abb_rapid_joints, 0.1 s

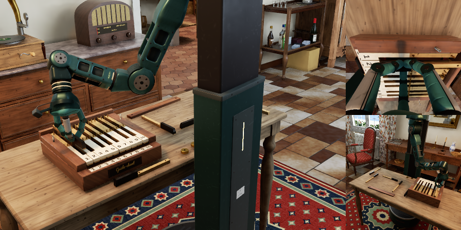R joints -56 19 95 40 -110 109, 251 357 124, 2 -7 -100, 81 -59 6, 8, tips 0 -9 152, 7 4 152, -17 10 153. Torso joints 716. Base. Camera -769 934 680, 64 -66 -40, -73 -68 -3
MoveAbsJ [-56.1,19.5,95.4,39.5,-110.4,108.7], vmax, fine, tool0;
g_MoveTo 8.2;
Set_thumb [0.0,-9.0,151.6];
Set_index [7.3,4.2,152.1];
Set_middle [-17.1,9.9,152.9];
Set_torso [715.9];
Set_base [0.0,0.0,0.0];

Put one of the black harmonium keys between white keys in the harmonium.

MoveAbsJ [-56.0,19.2,95.7,39.5,-110.1,108.8], vmax, fine, tool0;
g_MoveTo 0.0;
Set_thumb [0.0,-6.3,150.3];
Set_index [2.2,1.7,149.4];
Set_middle [-9.7,5.2,149.5];
